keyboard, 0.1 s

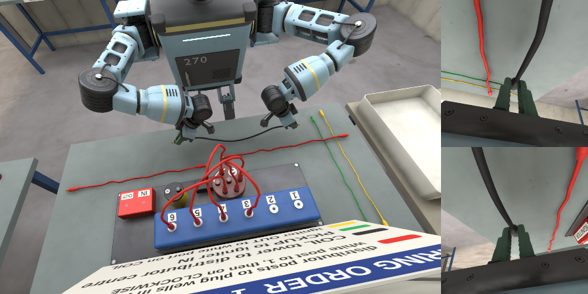R -206 703 488, -55 83 -8, 11 -2 -99, 14. L 280 703 555, 56 83 9, -18 1 98, 14. Base. Camera 765, -4 84 54, 100 4 0

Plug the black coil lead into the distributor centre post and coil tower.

R> r9 s2 l4 x14 L> a3 r10 s2 k1 q1 j4 x14
